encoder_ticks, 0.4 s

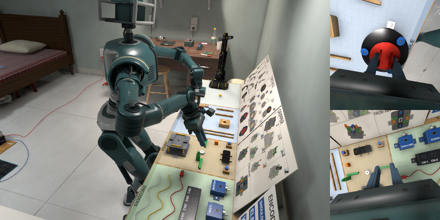R joints 79 86 -90 140 -123 77 76, 364 -334 935, 40 -13 -91, -30 -95 1, 27. L joints 73 38 -89 114 -106 86 -31, 383 119 862, 0 0 -100, -96 29 0, 32. Torso joints 393. Base. Camera 188 -1161 1547, 1 87 -49, 100 0 2
2952,3026,1021,3637,648,2922,2910,27,2877,2485,1033,3350,836,3032,1701,32,393,0,0,2048

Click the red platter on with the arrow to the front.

2952,3022,1021,3633,650,2924,2909,27,2862,2482,1023,3338,819,3016,1696,22,392,0,0,2048
